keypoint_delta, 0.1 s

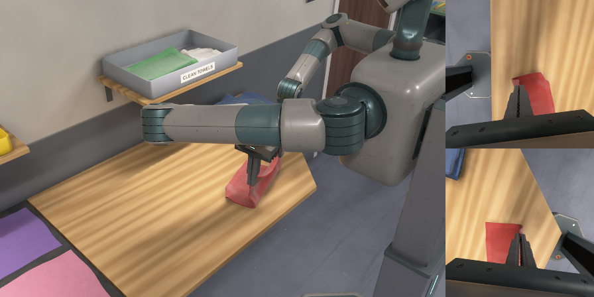R 209 916 1330, -6 100 4, 84 7 -53, 4. L 98 908 1152, -5 100 3, -84 -6 54, 3. Base. Camera 1015, 0 56 83, 100 0 0

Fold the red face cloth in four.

R462502525512502490506500497 L476500516513502490507500498 B500500500
